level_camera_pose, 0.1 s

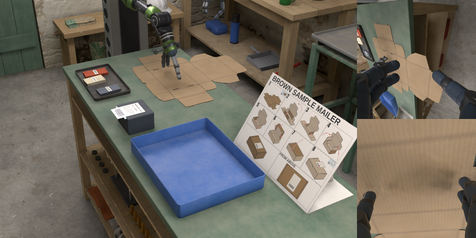R -31 989 1965, 8 100 2, -43 1 90, 126, tips 0 -75 146, 12 74 147, -12 74 147. L 169 850 2333, -40 79 -46, 78 56 27, 51, tips 0 34 145, 12 -34 146, -12 -34 146. Base. Camera 1878, 0 54 84, 100 0 0
R492747741508600502457501590126t500500500i500500500m500500500 L542713833460579454578556527051t500500500i500500500m500500500 B500500500

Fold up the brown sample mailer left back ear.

R492748741509600502456502590126 L542712834459579454579555526055t500503501i500499500m500499500
